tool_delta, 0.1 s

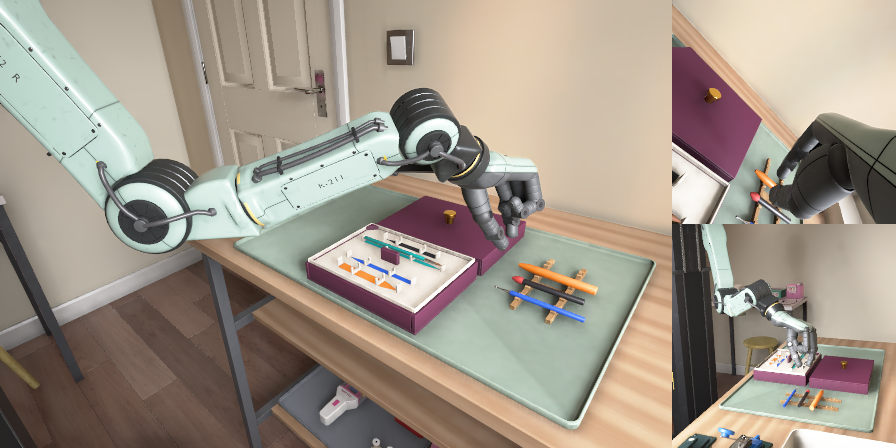R 245 317 568, 31 95 -5, 73 -21 65, 3, tips 20 41 149, 21 72 150, 7 53 90, -13 48 79. Camera 422, -3 45 89, 100 7 0

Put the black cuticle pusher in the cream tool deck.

R462515519510492497501t500500500i500500500m500500500r500500500
